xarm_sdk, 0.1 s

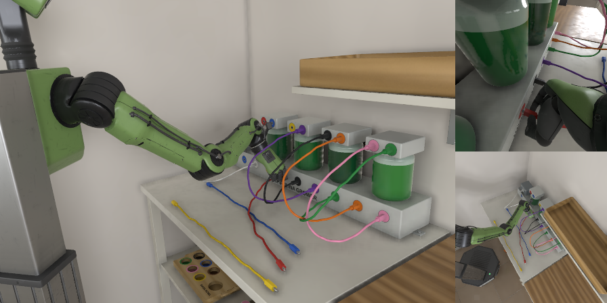R 571 -528 42, 50 -6 -86, -65 -69 -33, 2, tips 15 35 107, 18 58 110, 7 45 63, -10 43 56. Base. Camera -635 -637 508, 93 23 -28, 22 -97 -6
arm.set_servo_cartesian([571.2, -527.5, 42.0, -159.0, -22.4, -51.6])
arm.set_gripper_position(14)
arm.move_thumb(15.5, 34.6, 106.9)
arm.move_index(18.1, 57.5, 109.5)
arm.move_middle(6.7, 44.7, 62.9)
arm.move_ring(-9.9, 42.8, 55.9)
base.move(0.0, 0.0, 0.0)

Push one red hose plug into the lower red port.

arm.set_servo_cartesian([581.1, -535.4, 46.5, -157.9, -22.9, -52.0])
arm.set_gripper_position(0)
arm.move_thumb(21.2, 59.7, 88.8)
arm.move_index(25.0, 31.5, 87.2)
arm.move_middle(6.7, 44.7, 63.0)
arm.move_ring(-9.9, 42.8, 55.3)
base.move(0.1, 0.0, 0.0)
